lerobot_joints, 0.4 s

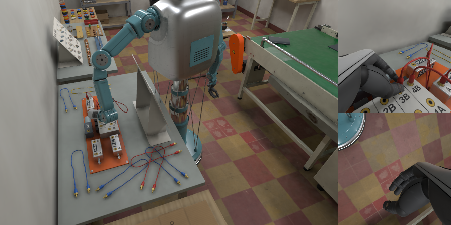R joints -14 16 -6 33 2 -23 4, -21 -416 604, -68 -22 -70, 73 -11 -67, 25, tips 15 27 124, 21 67 125, 4 67 126. L joints 2 70 -121 66 109 85 70, 77 575 881, 59 -40 -70, -59 -80 -4, 0, tips 15 -37 124, 16 -59 125, 7 -45 63. Torso joints 470. Base. Camera -961 881 1795, 58 -47 -67, -62 -78 2
{"right_j1.pos": -14.0, "right_j2.pos": 16.0, "right_j3.pos": -6.2, "right_j4.pos": 33.2, "right_j5.pos": 1.8, "right_j6.pos": -23.5, "right_j7.pos": 4.5, "right_grip.pos": 26, "right_thumb_x.pos": 15.1, "right_thumb_y.pos": 26.8, "right_thumb_z.pos": 124.1, "right_index_x.pos": 21.1, "right_index_y.pos": 66.5, "right_index_z.pos": 125.2, "right_middle_x.pos": 4.2, "right_middle_y.pos": 67.2, "right_middle_z.pos": 125.6, "left_j1.pos": 2.0, "left_j2.pos": 70.1, "left_j3.pos": -121.3, "left_j4.pos": 66.0, "left_j5.pos": 108.9, "left_j6.pos": 84.6, "left_j7.pos": 69.8, "left_grip.pos": 0, "left_thumb_x.pos": 15.4, "left_thumb_y.pos": -36.7, "left_thumb_z.pos": 124.3, "left_index_x.pos": 15.7, "left_index_y.pos": -59.0, "left_index_z.pos": 125.2, "left_middle_x.pos": 6.6, "left_middle_y.pos": -44.9, "left_middle_z.pos": 63.0, "t1.pos": 470.0, "forward.pos": 0.0, "left.pos": 0.0, "turn_left.pos": 0.0}

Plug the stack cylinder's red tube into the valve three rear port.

{"right_j1.pos": -14.1, "right_j2.pos": 16.0, "right_j3.pos": -6.2, "right_j4.pos": 33.4, "right_j5.pos": 1.7, "right_j6.pos": -23.6, "right_j7.pos": 4.5, "right_grip.pos": 26, "right_thumb_x.pos": 15.2, "right_thumb_y.pos": 26.7, "right_thumb_z.pos": 124.2, "right_index_x.pos": 21.0, "right_index_y.pos": 66.7, "right_index_z.pos": 125.3, "right_middle_x.pos": 4.2, "right_middle_y.pos": 67.4, "right_middle_z.pos": 125.0, "left_j1.pos": 1.3, "left_j2.pos": 68.4, "left_j3.pos": -120.9, "left_j4.pos": 63.6, "left_j5.pos": 109.6, "left_j6.pos": 84.2, "left_j7.pos": 70.5, "left_grip.pos": 0, "left_thumb_x.pos": 16.8, "left_thumb_y.pos": -52.7, "left_thumb_z.pos": 118.4, "left_index_x.pos": 18.2, "left_index_y.pos": -43.0, "left_index_z.pos": 119.4, "left_middle_x.pos": 6.6, "left_middle_y.pos": -44.9, "left_middle_z.pos": 63.0, "t1.pos": 470.0, "forward.pos": 0.0, "left.pos": 0.0, "turn_left.pos": 0.0}
